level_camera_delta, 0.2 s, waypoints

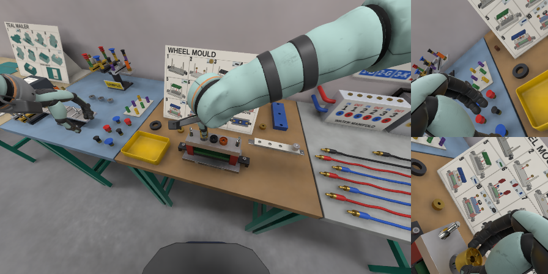R -5 317 292, -1 100 -1, -7 1 100, 20, tips 12 22 104, 20 54 105, 5 55 105. L -325 251 262, 0 100 0, -1 0 -100, 37, tips 13 -15 105, 20 -64 105, 6 -64 105. Base. Head 1 39. Camera 1303, 0 77 64, 100 0 0

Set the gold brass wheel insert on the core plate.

R500504501504500503485t501515496i499492497m500494497 L500500500500500500501t500500500i500499500m500500501 B500500500 E501500
